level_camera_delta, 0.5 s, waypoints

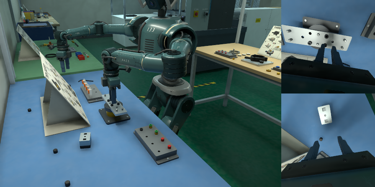R -478 450 1357, 0 100 -1, 9 1 100, 58. L -125 453 917, 0 100 0, 37 0 -93, 21. Base. Camera 556, 0 42 91, 100 -1 0

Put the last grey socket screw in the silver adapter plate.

R500500500 L542496458500421500505 B500500500
